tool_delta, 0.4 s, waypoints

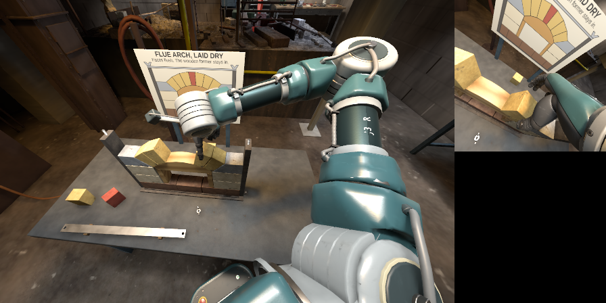R -82 373 357, -5 100 -1, 5 1 100, 82, tips 15 -2 124, 24 95 126, 7 95 125, -10 41 63, -22 39 56. Base. Camera 682, 0 75 66, 100 0 0

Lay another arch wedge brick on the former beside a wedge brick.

R507564458494488448499t500500500i500500500m500500500r500500502l500500503 B500500500
